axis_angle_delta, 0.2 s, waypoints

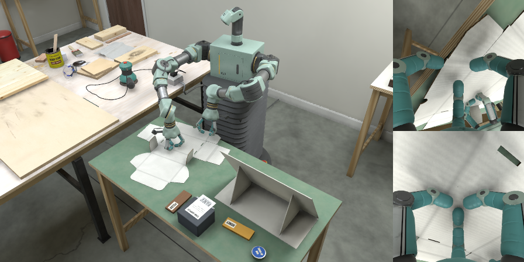R 600 -80 -4, 1 6 -100, -100 -6 -1, 15, tips 0 -18 126, 14 8 125, -12 6 126. L 429 35 17, 40 3 -92, 41 89 20, 41, tips 0 27 132, 28 -16 134, -23 -13 132. Base. Camera 1721 837 1236, -65 -44 -62, -53 85 -4

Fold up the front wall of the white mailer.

right position: -0.4 0.1 -1.7; rotation: 0.65 0.76 0.06 1.1; gripper: 2.8; thumb: 0.0 -0.6 0.6; index: 0.5 0.2 0.6; middle: -0.8 0.5 0.5
left position: 1.4 -0.3 1.4; rotation: -0.30 0.95 0.00 2.6; gripper: 2.7; thumb: 0.0 0.0 0.0; index: -0.7 0.4 -0.2; middle: 0.0 0.0 0.0
base: 0.0 0.0 0.0
